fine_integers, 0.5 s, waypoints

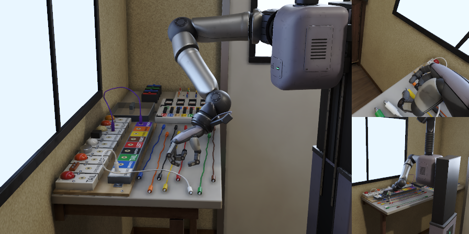R 390 86 64, 7 40 -91, 99 5 10, 10, tips 14 23 90, 15 56 92, 5 37 62, -8 34 56. Base. Camera 586 1248 543, -14 -95 -28, -99 15 0
38963,8604,6432,-19556,-21019,-5153,1040,1432,2344,9030,1473,5601,9155,476,3687,6226,-833,3373,5590,0,0,0

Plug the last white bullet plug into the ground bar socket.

37277,9579,1921,-19785,-18638,-5537,1039,1487,2271,9052,1481,5604,9158,521,3650,6205,-913,3450,5662,-2,-2,0
